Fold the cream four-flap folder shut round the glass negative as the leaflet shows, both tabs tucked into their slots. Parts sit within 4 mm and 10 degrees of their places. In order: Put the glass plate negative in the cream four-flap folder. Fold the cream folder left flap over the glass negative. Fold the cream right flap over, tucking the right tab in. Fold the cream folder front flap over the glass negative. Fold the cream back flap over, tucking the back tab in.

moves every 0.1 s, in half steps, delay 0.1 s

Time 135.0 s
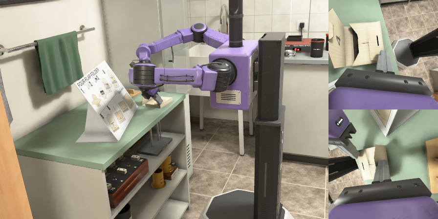C520 R465643695502593463416521550000e542576739 L484651672545579542568501426000e475586570

R491540505506500510500
R491542505508500516500
R493530505507500512500
hold
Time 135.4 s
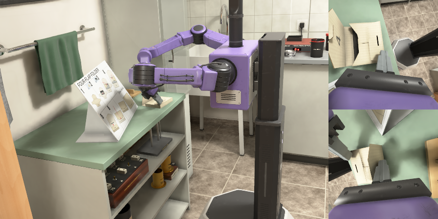C520 R464649695495594467415513551000e543577741 L484651672545579542568501426000e475586570

R496506501
hold
hold
R493518505504500505500
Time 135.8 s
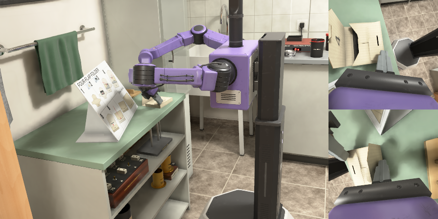C520 R464650696494594467415512551000e543577741 L484651672545579542568501426000e475586570

R490534508506502510500
R490542508510502515500
R495536504510502515500
R500522500507500512500
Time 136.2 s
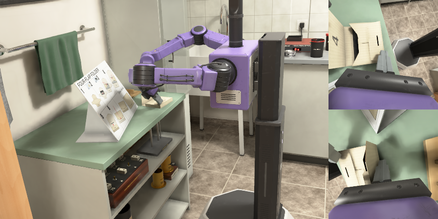C520 R462656697486595473414502552000e544578742 L484651672545579542568501426000e475586570

hold
R504502499
R504500499
R502496499
